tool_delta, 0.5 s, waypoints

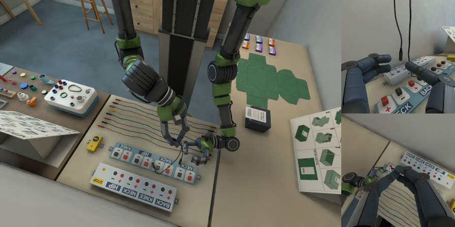R 47 488 194, 18 82 -55, -95 0 -31, 0, tips 0 -6 146, 12 2 147, -12 2 147. L 117 672 194, -75 -27 -61, -66 27 70, 26, tips 0 22 130, 12 -21 130, -12 -21 131. Base. Camera 810, 5 85 52, 100 -6 0

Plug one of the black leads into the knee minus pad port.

R500500500t500514493i500489495m500489495 L499501504500502498501t500500499i500500500m500500500 B500500500
